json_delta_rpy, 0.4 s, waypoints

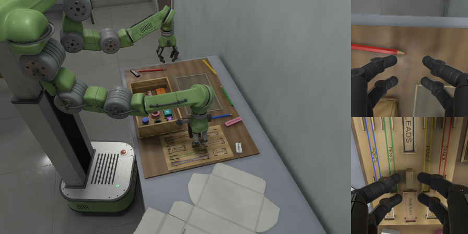R 602 -210 68, 0 0 -100, -26 96 0, 23, tips 18 -20 146, 18 20 147, -18 20 147, -18 -20 146. L 455 333 91, 0 0 -100, 96 26 0, 36, tips 19 26 146, 18 -26 146, -18 -26 146, -18 26 146. Base. Camera 527 -892 964, -2 67 -74, 100 2 0

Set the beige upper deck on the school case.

{"right": {"position": {"x": 0.5, "y": 0.5, "z": -35.9}, "rotation": {"roll": -0.4, "pitch": -0.2, "yaw": -0.4}, "thumb": {"thumb_x": 0.0, "thumb_y": 0.0, "thumb_z": 0.1}, "index": {"index_x": 0.0, "index_y": -0.1, "index_z": 0.1}, "middle": {"middle_x": 0.0, "middle_y": -0.1, "middle_z": 0.1}, "ring": {"ring_x": 0.0, "ring_y": 0.1, "ring_z": 0.1}}, "left": {"position": {"x": 0.1, "y": 0.1, "z": -0.2}, "thumb": {"thumb_x": 0.0, "thumb_y": -0.8, "thumb_z": -0.1}, "index": {"index_x": 0.0, "index_y": -0.1, "index_z": 0.1}, "middle": {"middle_x": 0.0, "middle_y": -0.1, "middle_z": -0.1}, "ring": {"ring_x": 0.0, "ring_y": -0.3, "ring_z": -0.5}}, "base": {"forward": 0.0, "left": -0.1, "turn_left": 0.0}}
